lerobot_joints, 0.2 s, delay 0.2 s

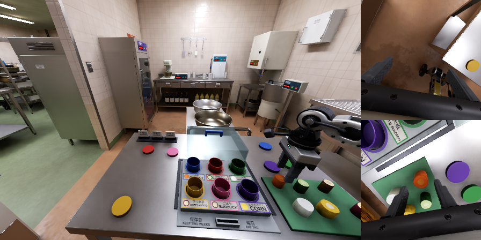R joints 80 77 -77 105 -91 94 -40, 402 -390 82, 0 0 -100, 93 -37 0, 53. L joints 103 94 -72 118 -81 112 40, 307 428 219, 14 4 -99, 26 -96 -1, 110. Torso joints 378. Base. Camera 131 -6 432, 89 -6 -45, -7 -100 0
{"right_j1.pos": 80.2, "right_j2.pos": 76.6, "right_j3.pos": -77.0, "right_j4.pos": 104.8, "right_j5.pos": -91.3, "right_j6.pos": 93.5, "right_j7.pos": -40.4, "right_grip.pos": 48, "left_j1.pos": 102.9, "left_j2.pos": 94.1, "left_j3.pos": -71.8, "left_j4.pos": 118.5, "left_j5.pos": -81.2, "left_j6.pos": 111.6, "left_j7.pos": 40.5, "left_grip.pos": 100, "t1.pos": 378.5, "forward.pos": 0.0, "left.pos": 0.0, "turn_left.pos": 0.0}

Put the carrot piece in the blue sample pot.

{"right_j1.pos": 77.2, "right_j2.pos": 76.6, "right_j3.pos": -78.4, "right_j4.pos": 104.7, "right_j5.pos": -93.0, "right_j6.pos": 89.6, "right_j7.pos": -40.2, "right_grip.pos": 48, "left_j1.pos": 102.9, "left_j2.pos": 94.1, "left_j3.pos": -71.8, "left_j4.pos": 118.5, "left_j5.pos": -81.2, "left_j6.pos": 111.6, "left_j7.pos": 40.5, "left_grip.pos": 100, "t1.pos": 378.5, "forward.pos": 0.0, "left.pos": 0.0, "turn_left.pos": 0.0}
